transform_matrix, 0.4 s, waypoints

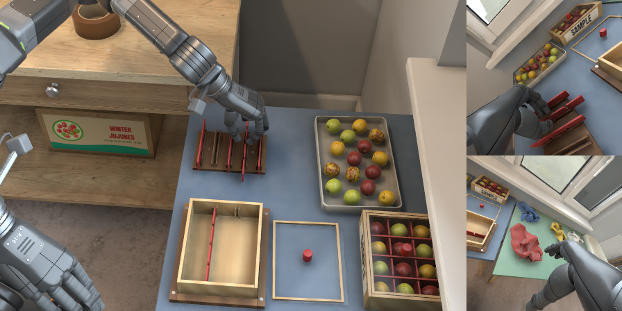R 429 -75 267, 0 0 -100, 100 -9 0, 96, tips 15 -12 123, 21 106 124, 4 106 125, -13 107 122, -28 104 102. L 498 468 54, 0 0 -100, -96 -28 0, 12, tips 15 -33 125, 21 -58 124, 4 -61 125, -10 -40 66, -21 -39 60. Camera 801 -382 1034, -24 61 -76, 93 36 0
right matrix: 0.090 0.996 0.000 0.429 0.996 -0.090 -0.001 -0.075 -0.001 0.000 -1.000 0.267; gripper: 0.096; thumb: 0.015 -0.012 0.123; index: 0.021 0.106 0.124; middle: 0.004 0.106 0.125; ring: -0.013 0.107 0.122; little: -0.028 0.104 0.102
left matrix: 0.284 -0.959 -0.002 0.498 -0.959 -0.284 0.003 0.468 -0.004 0.001 -1.000 0.054; gripper: 0.012; thumb: 0.015 -0.033 0.125; index: 0.021 -0.058 0.124; middle: 0.004 -0.061 0.125; ring: -0.010 -0.040 0.066; little: -0.021 -0.039 0.060

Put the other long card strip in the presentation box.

left matrix: 0.285 -0.959 -0.003 0.498 -0.959 -0.285 0.002 0.468 -0.003 0.002 -1.000 0.040; thumb: 0.015 -0.034 0.124; index: 0.021 -0.059 0.124; ring: -0.010 -0.041 0.066; little: -0.021 -0.040 0.060
